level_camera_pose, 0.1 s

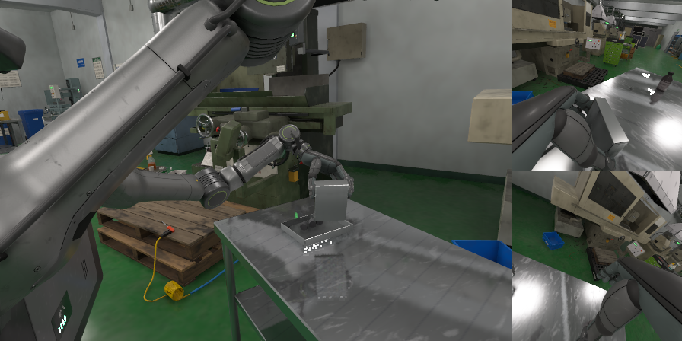R 242 -117 558, 0 100 0, 97 0 25, 114, tips 18 -13 147, 25 124 148, 5 125 149, -15 125 145, -33 123 122. L 211 365 945, -3 76 -65, -100 0 5, 95, tips 18 -1 149, 25 -113 150, 5 -113 149, -15 -111 145, -33 -112 128. Camera 1310, -2 28 96, 100 7 0
R561471390500600500597500525114t500500500i500500500m500500500r500500500l500500500 L553591486497576435400500505095t500500500i500500500m500500500r500500500l500500500

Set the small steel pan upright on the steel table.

L556592478493587450401500514079t502467499i500520501m500510500
